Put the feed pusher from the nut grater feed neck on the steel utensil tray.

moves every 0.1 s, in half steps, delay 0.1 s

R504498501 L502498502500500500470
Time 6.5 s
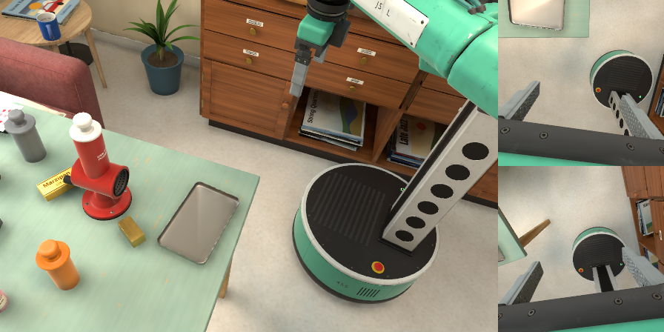C550 R535603507499600500546500589110e595562578 L544615403499600500545500589110e597564327

L494498499
L481502497
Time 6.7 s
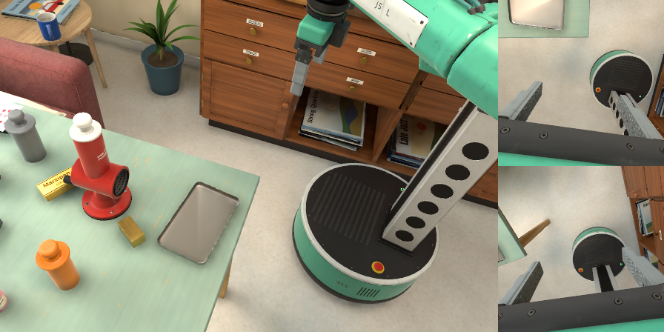C550 R536603507500600500546500589110e595562578 L544615403499600500545500589093e597564327

L461506495
L435508491
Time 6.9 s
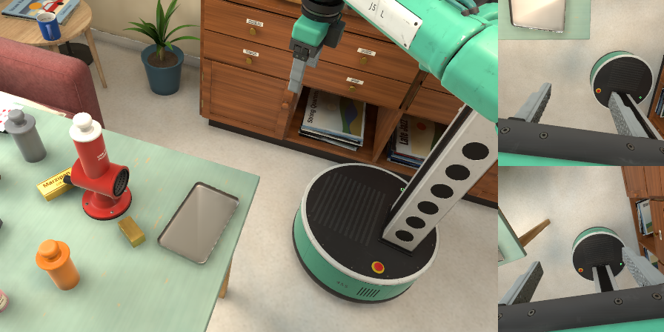C550 R536603508499600500546500589110e595562578 L541616403499600500545500589080e595565327

L415512488
L404514486
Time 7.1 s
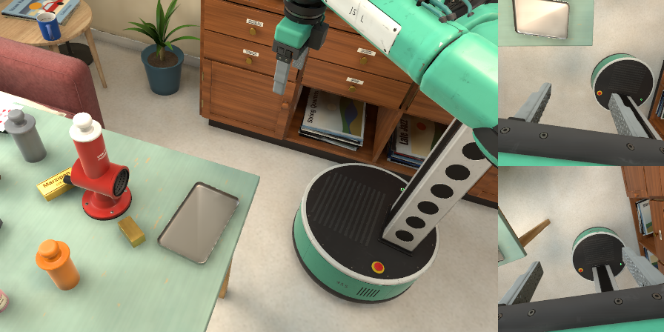C550 R536603508499600501546500589110e595562578 L532617402500600500545500589080e591568328

L400514485
L398514483
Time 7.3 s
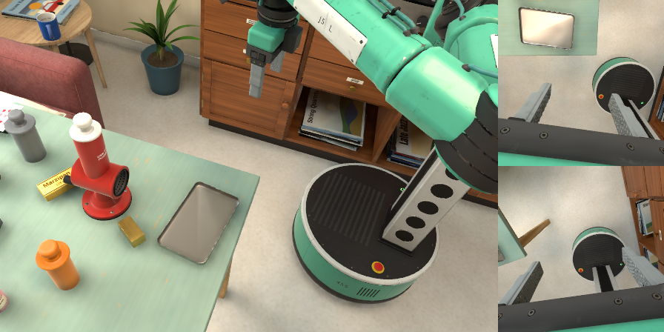C550 R535603507499600501546500589110e595562578 L521619400500600500545500589080e583574329

L398514483499500504500e414640541
L400516483e423620550
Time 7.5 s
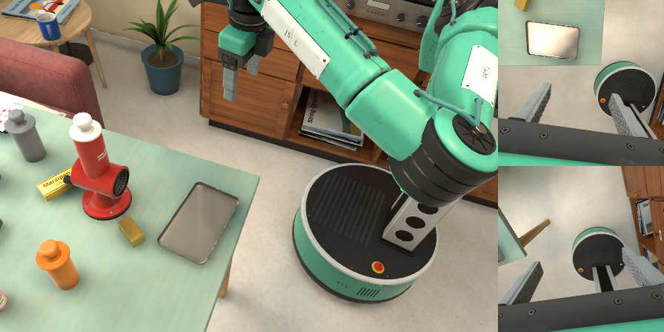C550 R536603507499600501546500589110e595561578 L510620398500600501545499589080e575586332

L400514485e432576552
L400514485e438540551
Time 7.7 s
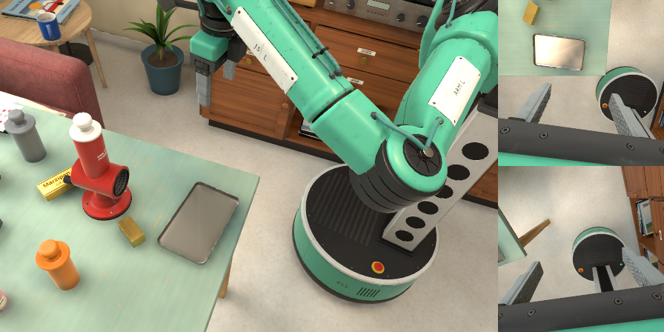C550 R535603507499600501546500589110e595561578 L499623396500600501545499589080e567599337

L398512485e442520551
L398514485e444514552
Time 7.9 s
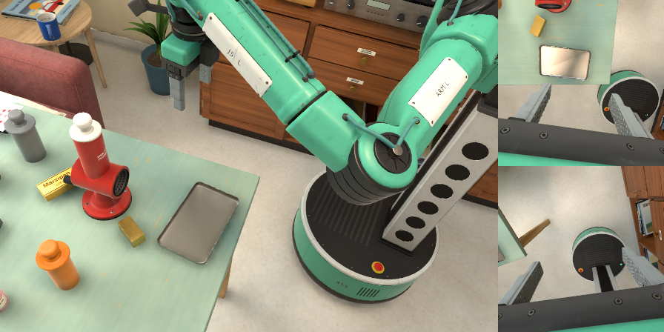C550 R536603507499600501546500589110e596561578 L488624394500600500545500589080e560604342

L398514485e441502557
L398514483e442500561
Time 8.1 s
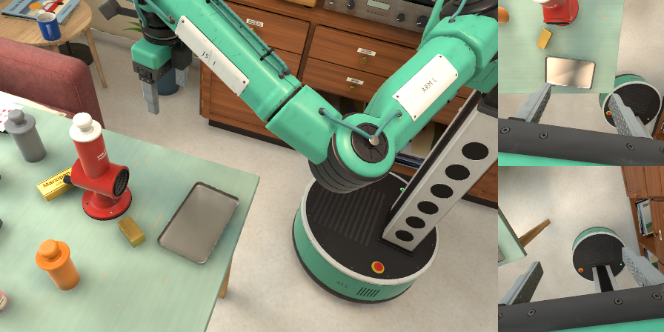C550 R536603508499600501546500589110e596561578 L477626393500600500545500589080e554605347

L398512483e441502569
L398512483e439500580
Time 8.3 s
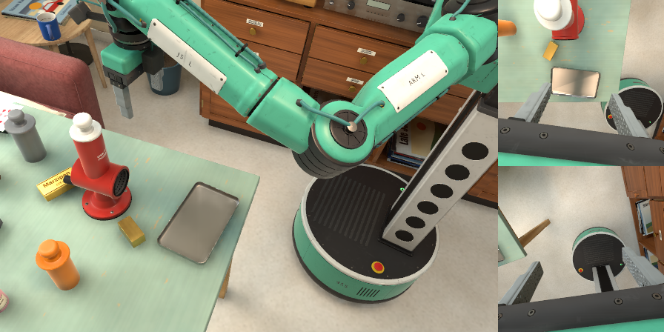C550 R535603508499600501546500589110e596561578 L465628391500600500545500589080e548605353

L402512484e438490586
L408512485
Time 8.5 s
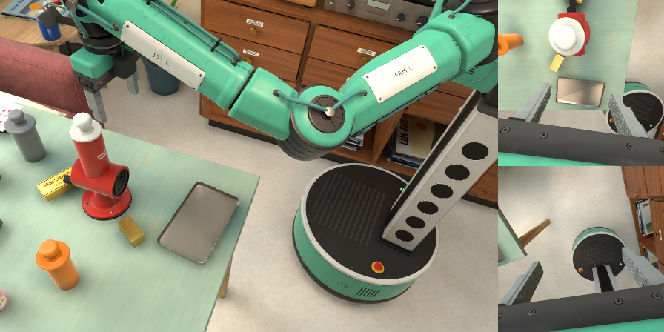C550 R535603507499600501546500589110e596561578 L454629389501600500546499589080e541605361

L427508488
L452502494
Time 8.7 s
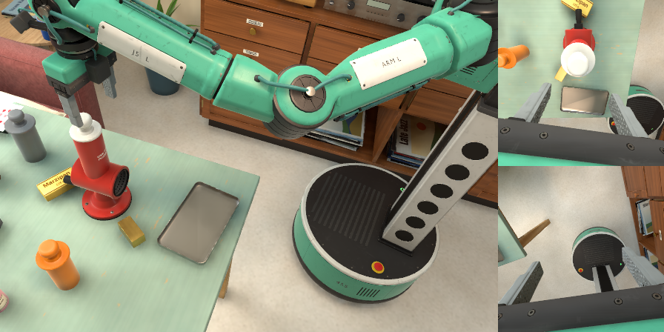C550 R535603508499600501546500589110e596561578 L445631388501600501546499589080e535603370

L477498496
hold
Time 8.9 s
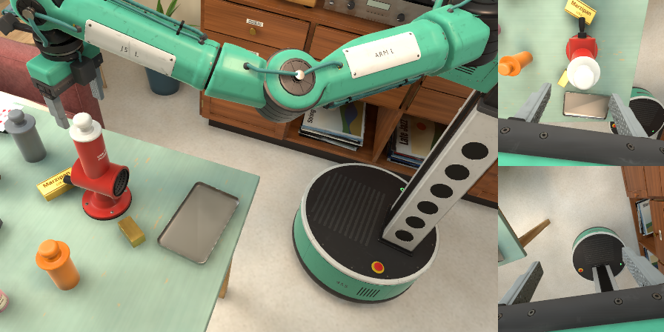C550 R535603508500600501546500589110e596561578 L440632387501600500546499589080e532601377

hold
hold
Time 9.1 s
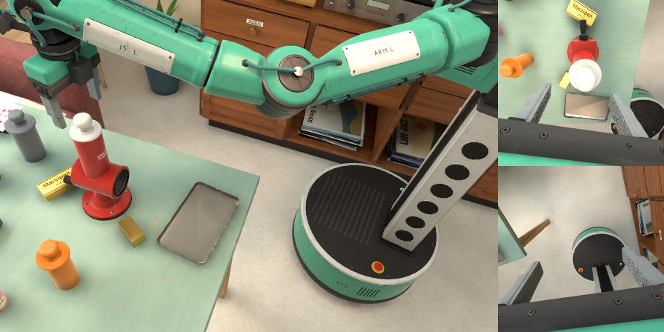C550 R536603507499600501546500589110e596561578 L440631387500600500546500589080e531600378

hold
hold
L504496501
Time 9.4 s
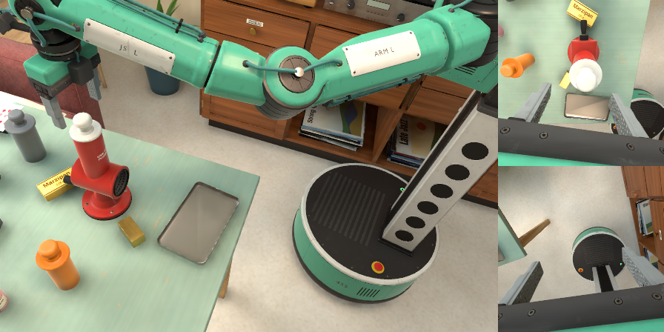C550 R536603507500600501546500589110e596561578 L440631387499600500546500589080e531600378

L506494501
hold
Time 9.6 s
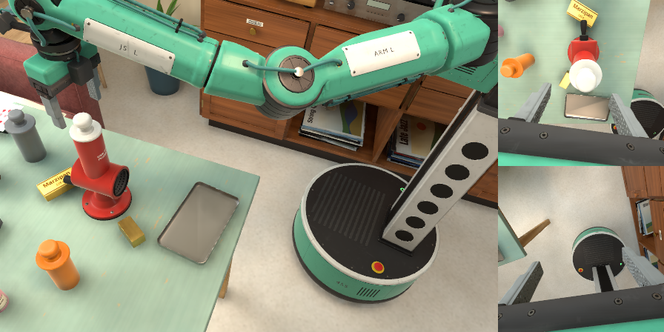C550 R536603508500600500546500589110e596561578 L440631387499600500546500589080e531600378

hold
L505496503
hold
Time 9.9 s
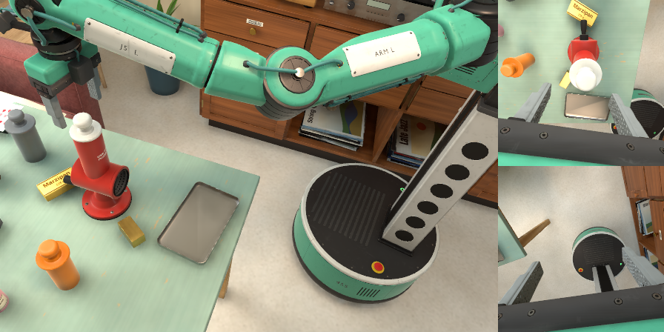C550 R536603507500600501546500589110e596561578 L440631387499600500546500589080e531600378

hold
L503504504
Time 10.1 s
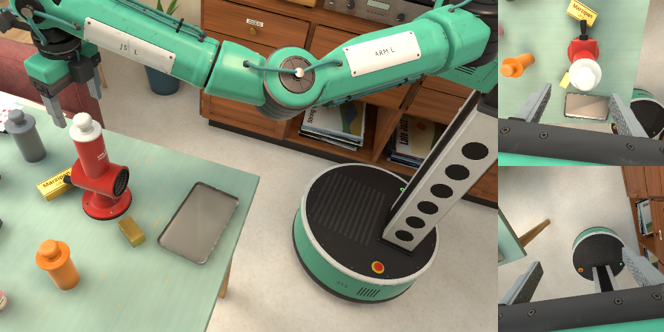C550 R536603508500600500546500589110e596561578 L440631387499600500546500589080e531600378

L503512506
L502526510
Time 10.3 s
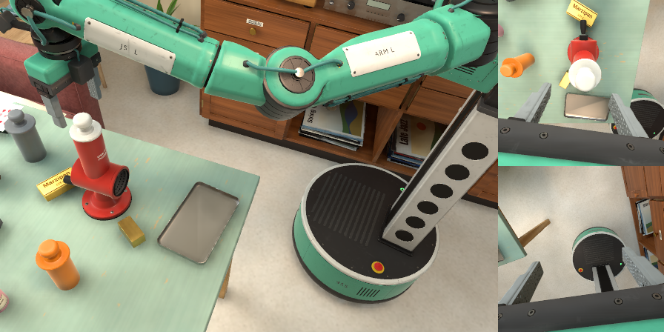C550 R536603508499600500546500589110e596561578 L440631387499600500546500589080e531600378

L502538512
L502540510
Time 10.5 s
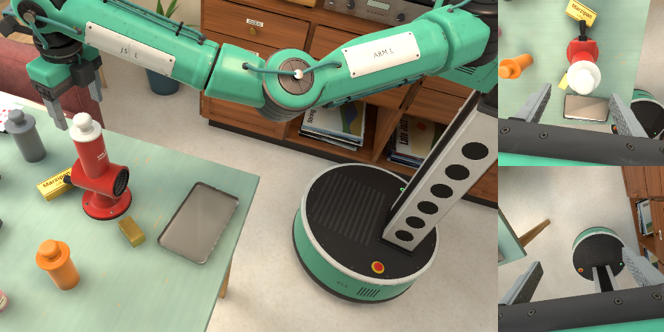C550 R536603508499600500546500589110e596561578 L440634388500600500546500589080e531602378

L503532504
L504522501
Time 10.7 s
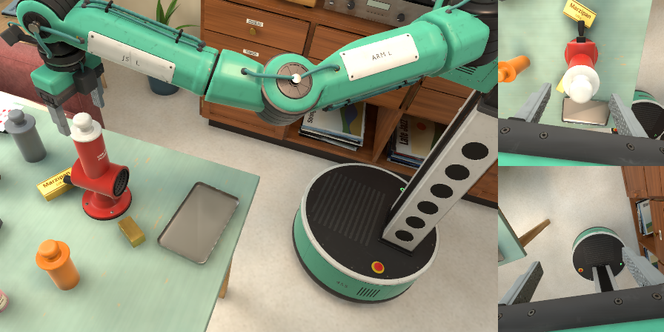C550 R535603508500600500546500589110e596561578 L439639389500600500546500589080e532604378

L504516501
L504508501
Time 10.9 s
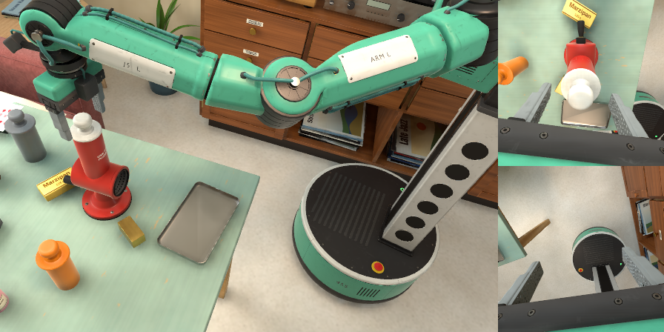C550 R535603507500600500546500589110e596561578 L439642389499600500546500589080e532606378

hold
hold
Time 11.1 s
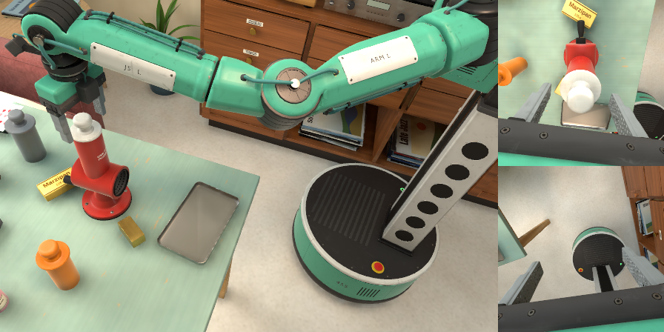C550 R536603507499600501546500589110e596561578 L439644389499600500546500589080e532606378

L504496501500500500492
hold
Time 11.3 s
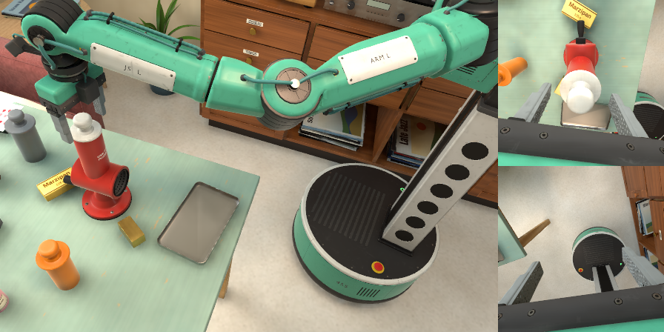C550 R536603508499600500546500589110e596561578 L439644389499600500546500589080e532606378

L504496501500500500492
hold
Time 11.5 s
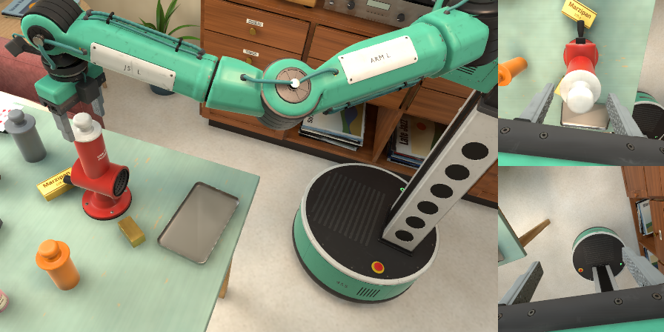C550 R536603508499600500546500589110e596561578 L439644390500600500546500589072e532606378

L504498501500500502492
hold
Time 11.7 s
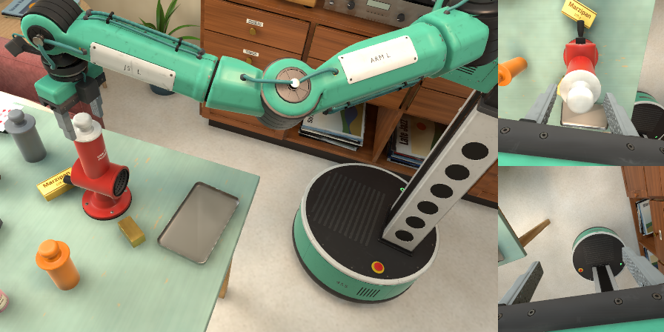C550 R536603508500600501546500589110e596561578 L439644390500600500546500589064e532606378

L504496499500500500492
hold
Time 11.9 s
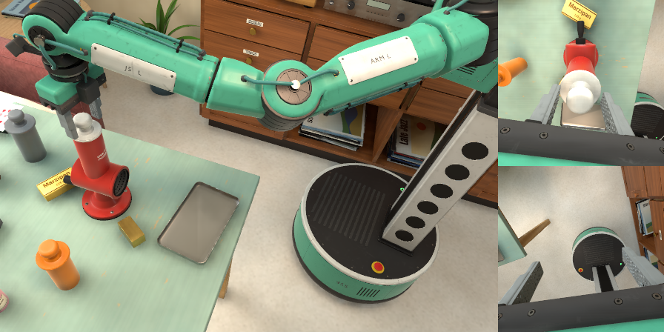C550 R536603508500600500546500589110e596561578 L439644390499600500546500589056e532606378

L504496501500500500492
L504498501
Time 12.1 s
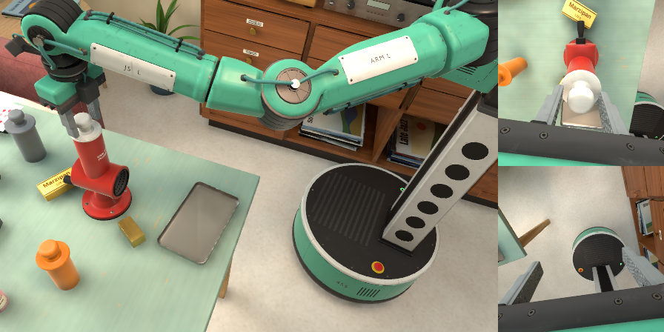C550 R536603507500600501546500589110e596561578 L439643389499600500546500589048e532606378

L504498501500500500492
hold
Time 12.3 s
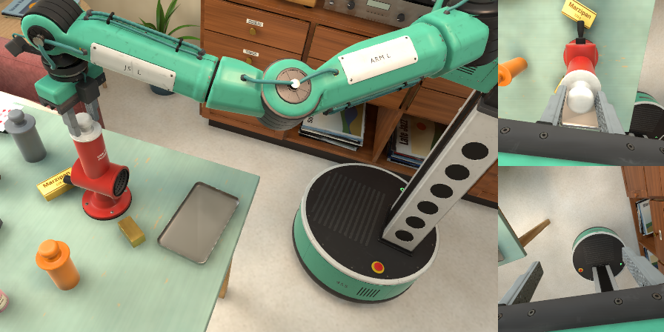C550 R536603508500600500546500589110e596561578 L439644389499600500546500589040e532606378

L504496501500500500492
hold
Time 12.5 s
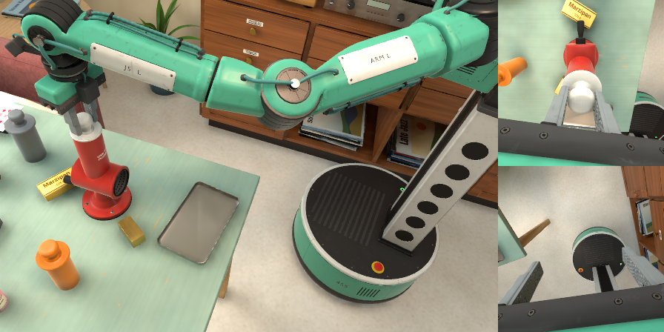C550 R536603507499600501546500589110e596561578 L439644389499600500546500589033e532606378

hold
hold
L504486501
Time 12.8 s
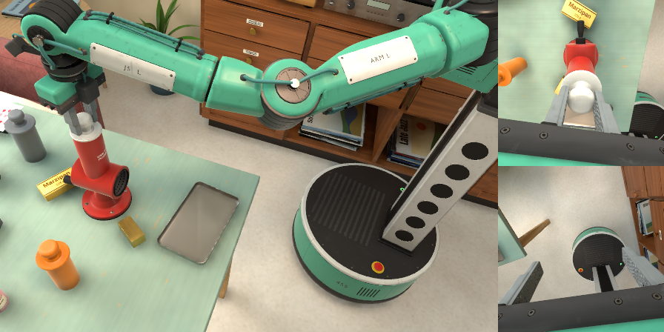C550 R535603507500600500546500589110e596561578 L439644389500600500546500589033e532606378

L504470501
L504448501
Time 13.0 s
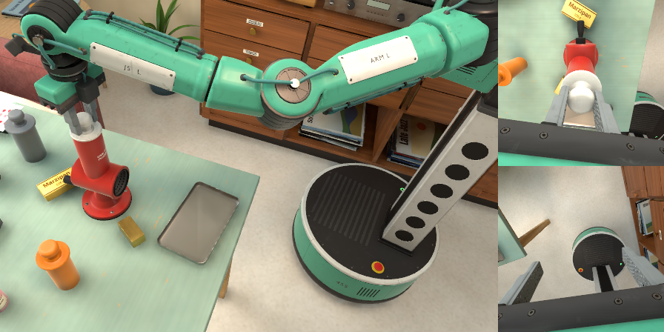C550 R535603507500600501546500589110e596561578 L439643389499600500546500589033e532606378

L504426501
L504406501
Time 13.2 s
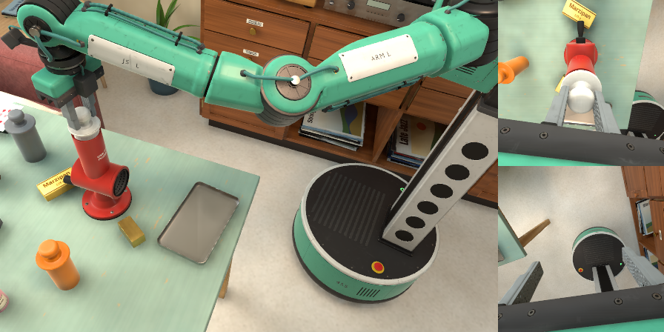C550 R535603507500600501546500589110e596561578 L439638389499600500546500589033e531604379

L503392504
L503388504
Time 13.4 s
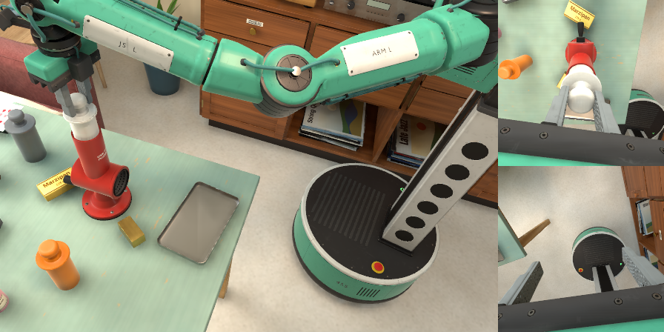C550 R536603507500600501546500589110e596561578 L439628389499600500546500589033e530599380

L511392502
L541412493e515464471
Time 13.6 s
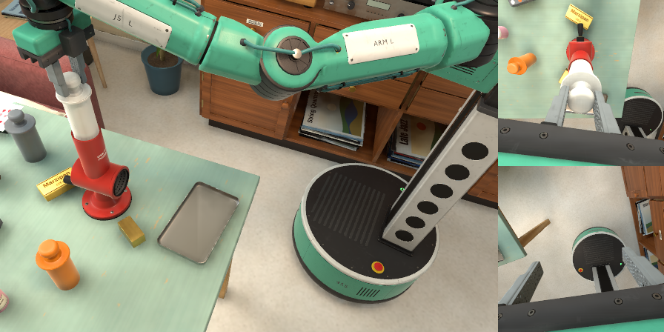C550 R536603507500600501546500589110e596561578 L439616389500600500546500589033e529592383

L576438483e543484409
L603470472e562496380
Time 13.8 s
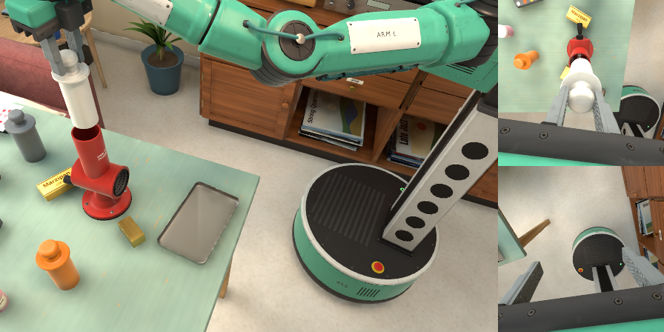C550 R535603508500600500546500589110e596561578 L442606389499600500546501589033e530588381

L615494474e573506382
L616510478e575512396
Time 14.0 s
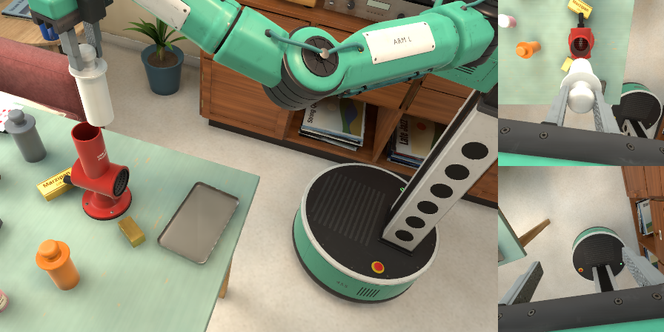C550 R536603507500600500546500589110e595561578 L452603386498600499545502589033e537588367

L612520481e577518407
L608532479e579516417
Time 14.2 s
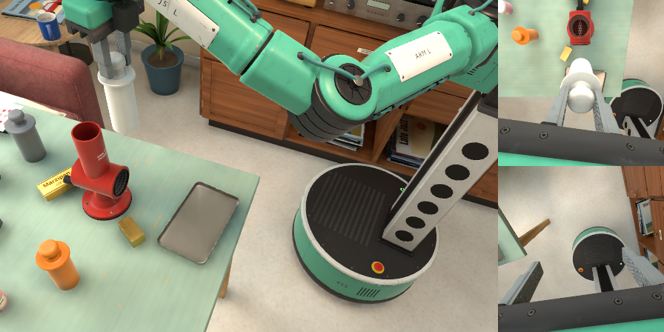C550 R536603507500600501546500589110e596561578 L464604383498600499545502589033e546589355

L602544478
L592562480
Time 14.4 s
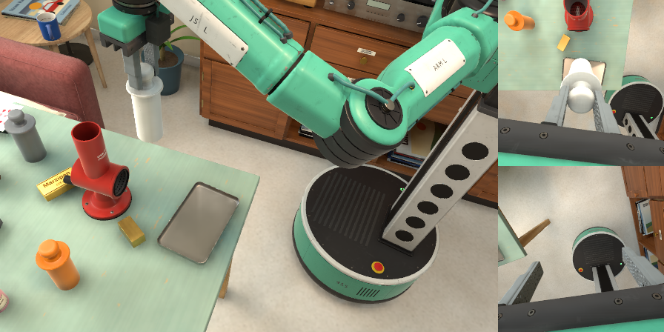C550 R536603508500600500546500589110e596561578 L475607381498600499546502589033e555591345

L580576482
L565590487502500498500
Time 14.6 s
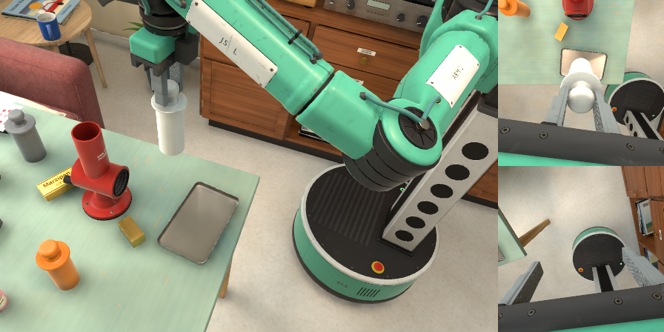C550 R536603508500600500546500589110e596561578 L485614379498600499546501589033e564591338

L549598491
L535602494
